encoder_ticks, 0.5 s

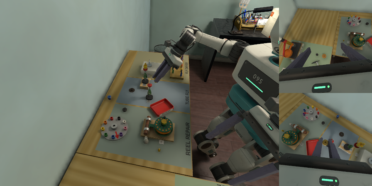R joints 94 58 -73 119 -107 89 57, 520 -246 185, 56 1 -83, 3 -100 0, 23. L joints 90 59 -48 123 -100 104 52, 473 259 271, 61 -5 -79, -8 -100 0, 128. Torso joints 284. Base. Camera 744 415 729, -14 -71 -69, -98 21 -2
3122,2712,1218,3403,829,3062,2699,23,3069,2719,1499,3449,909,3231,2640,128,284,0,0,2048

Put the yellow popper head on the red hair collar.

3110,2731,1219,3360,824,3040,2649,17,3070,2718,1499,3449,909,3231,2640,128,284,0,0,2048
